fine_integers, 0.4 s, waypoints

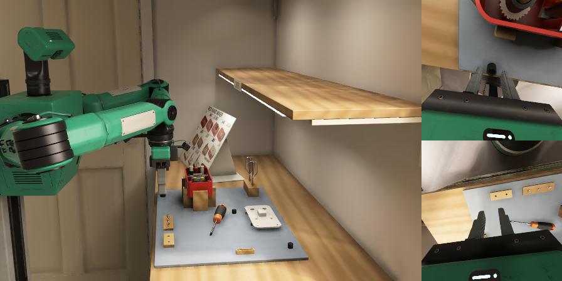R 467 -279 184, 0 1 -100, -10 99 0, 27. L 424 155 52, -1 1 -100, 11 -99 -1, 37. Base. Camera 595 -1499 577, 0 98 -21, 100 -1 -1
46667,-27935,18440,-1620,31361,78,2657,42374,15499,5167,-31313,-1654,119,3701,0,0,0

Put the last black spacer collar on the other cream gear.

46704,-27932,18425,-1617,31366,79,2657,42412,15550,3150,-31330,-1665,129,3701,0,3,1
